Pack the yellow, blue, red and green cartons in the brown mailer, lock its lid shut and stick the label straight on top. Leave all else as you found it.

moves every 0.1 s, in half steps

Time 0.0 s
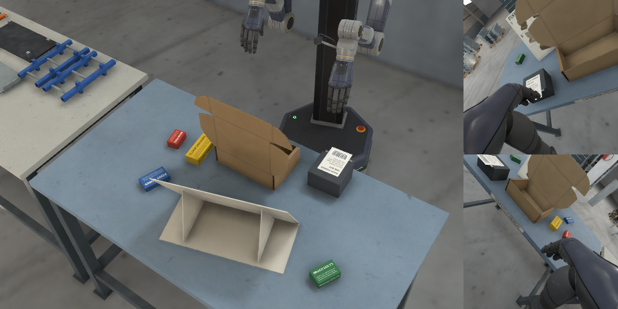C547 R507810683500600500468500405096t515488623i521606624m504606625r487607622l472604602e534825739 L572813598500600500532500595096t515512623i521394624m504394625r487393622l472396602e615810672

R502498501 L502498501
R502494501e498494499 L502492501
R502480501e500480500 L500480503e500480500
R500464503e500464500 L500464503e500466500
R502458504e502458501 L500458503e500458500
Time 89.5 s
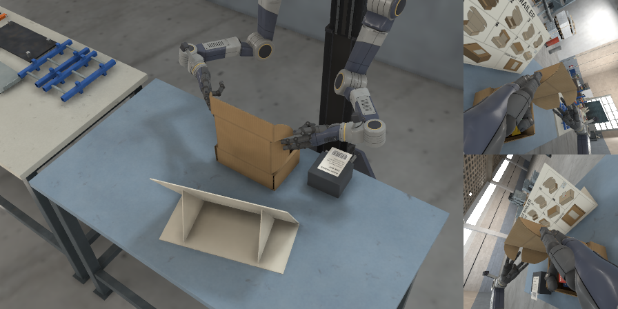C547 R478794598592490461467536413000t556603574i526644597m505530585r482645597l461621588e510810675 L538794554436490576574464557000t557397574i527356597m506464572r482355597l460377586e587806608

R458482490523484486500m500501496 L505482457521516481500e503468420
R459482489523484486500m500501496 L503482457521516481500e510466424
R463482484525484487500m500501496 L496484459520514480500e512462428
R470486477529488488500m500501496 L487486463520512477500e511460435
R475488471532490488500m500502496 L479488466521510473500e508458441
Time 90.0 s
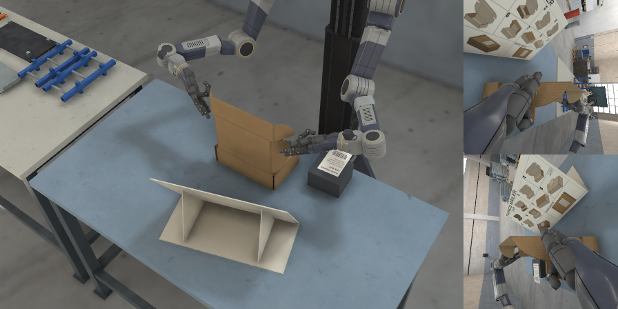C547 R467790593594485471485561422000t556603574i526644597m505532579r482645597l461621588e492800666 L536790542445485582571440536000t557397574i527356597m506464572r482355597l460377586e589797588

R479488466532490488500m500502497 L475488471521508473500e506454444
R478488465532490488500m500502497 L474488469521508473500e500444445
R478488465533492489500m500502497 L474488469521508473500
R482490472528494492500m500502497 L478490476517508478500
R493494486514496496500m500502497 L489494488509504487500
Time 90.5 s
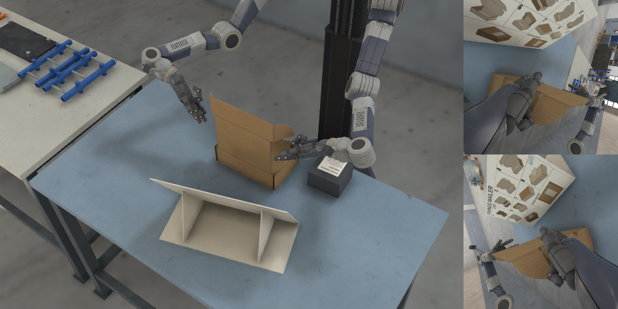C547 R461788584595482474499581441000t556603574i526644597m505535573r482645597l461621588e479783658 L529788534448482584556419518000t557397574i527356597m506464572r482355597l460377586e589781573

hold
hold
hold
hold
R520502499497500503500 L493500518496500502500
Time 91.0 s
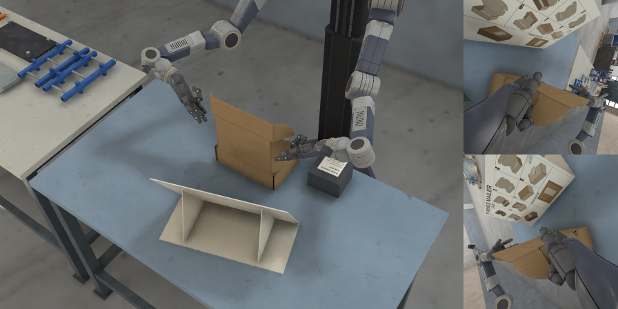C547 R462788584595483474499581441000t556603574i526644597m505536572r482645597l461621588e478782657 L529788534448483583556419519000t557397574i527356597m506464572r482355597l460377586e589780572

R535504496495498506500 L485502532492502503500
R542502497495496506500 L483504541
R544500498499498504500 L484502539496502502500
R539500497502498501500 L486502535497502500500
R532500493 L485500529498502499500
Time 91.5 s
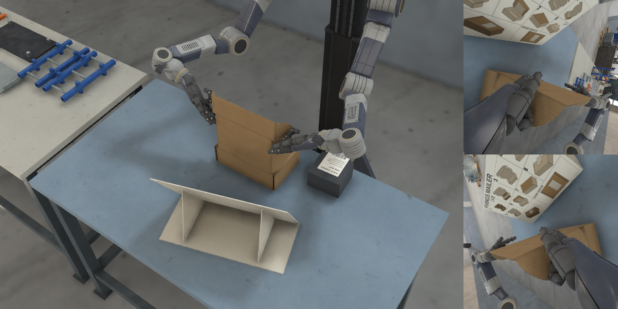C547 R472789583596486476497580440000t556603574i526644597m505536572r482646596l461621588e485790657 L525789544449487585557420522000t557397574i527356597m506464572r482354597l460377586e586788580

R529500491 L482500527
R528500489m500499501r501499501 L483500525r500501501
R518500494 L490500518m499500500
Rm501499501
hold
